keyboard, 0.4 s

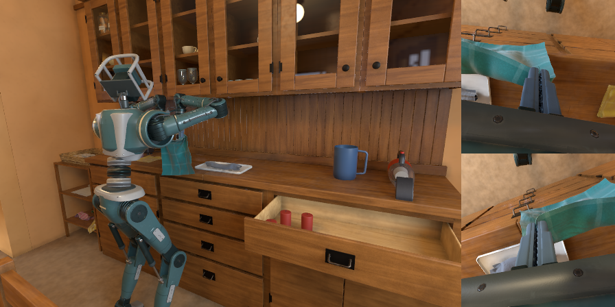R -294 176 1456, -4 100 -5, -81 0 59, 2. L -440 176 1565, -4 100 -6, -80 0 60, 2. Base. Camera 599, -1 20 98, 100 3 0

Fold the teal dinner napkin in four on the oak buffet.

B 0 60 2.8
